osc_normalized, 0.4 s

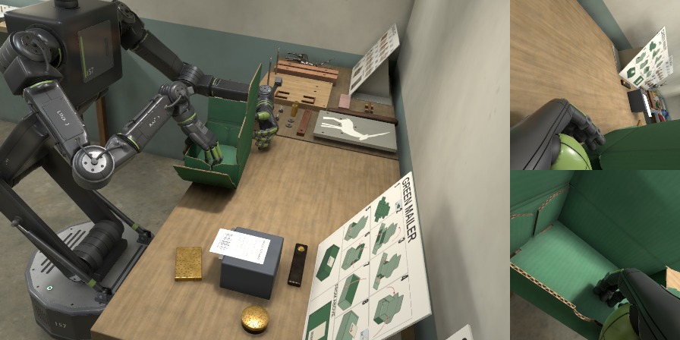R 435 -45 843, -14 1 -99, 99 8 -14, 71, tips 15 3 124, 21 91 125, 4 88 125, -12 85 122, -27 84 111. L 565 105 895, -38 -93 0, -83 34 45, 50, tips 16 10 123, 21 -54 126, 4 -55 126, -12 -76 122, -27 -89 109. Base. Camera 776 -1059 1507, -14 83 -54, 97 23 10

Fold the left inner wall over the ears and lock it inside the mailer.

[-0.001, 0.005, 0.001, 0.000, 0.000, 0.000, -0.47, 0.000, 0.000, 0.000, 0.000, 0.000, 0.000, 0.000, 0.000, 0.000, 0.000, 0.000, 0.000, 0.000, 0.000, 0.000, 0.008, -0.088, 0.025, 0.042, -0.006, 0.181, 0.25, 0.000, 0.000, 0.000, 0.000, 0.000, 0.000, 0.000, 0.015, -0.005, 0.000, 0.000, 0.000, 0.000, 0.000, 0.000, 0.000, 0.000, 0.000]
